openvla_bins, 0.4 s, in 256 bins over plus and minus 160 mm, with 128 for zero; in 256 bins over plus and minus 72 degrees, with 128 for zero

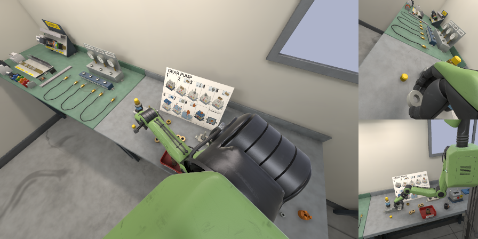R -217 36 797, 0 54 84, -67 -63 40, 31, tips 15 23 124, 24 70 125, 6 70 125, -10 40 60. Head -43 58. Camera 1658, 0 -54 -84

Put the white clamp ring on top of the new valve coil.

142 67 96 128 135 140 43 129 133 127 128 124 127 128 124 127 128 129 127 128 128
